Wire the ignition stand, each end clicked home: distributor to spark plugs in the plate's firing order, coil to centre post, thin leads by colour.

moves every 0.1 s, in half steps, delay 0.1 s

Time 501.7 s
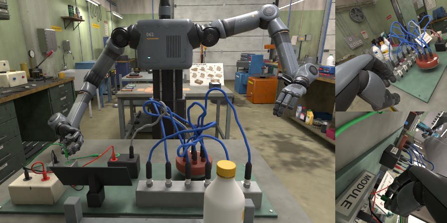C516 R406595448505522402600496504004t516537624i524558625m506557624r486543556e395542568 L608562462460591486551534579024t516473624i525433625m506433625r487459566e622466544

R497516507499498504500
R499516504
R500512500500500500500
R500512500
R498514502
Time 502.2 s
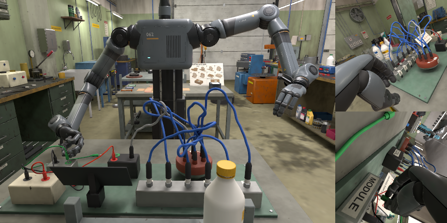C516 R405598449505521402600498505004t516537623i524558625m506557624r486543556e396543567 L608562462460591486551534579024t516473624i525433625m506433625r487459566e622466544

hold
hold
R500504500t502510497i500494498m500496498
Rt501507498i500496499m500497499r500499502
hold
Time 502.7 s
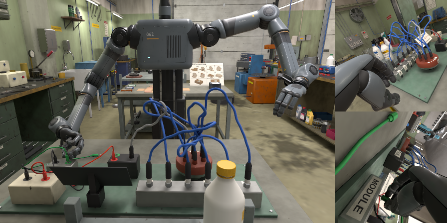C516 R405599449505521402600497505004t516537624i524558625m506557624r486543556e397543566 L608562462460591486551534579024t516473624i525433625m506433625r487459566e622466544

Ri500495499r500499503
Rt502509497i500494498m500496498
R499502504t502510497m500495498r500500502
Rt502511497i499493498r500500502
R497506505t502512496m500495498
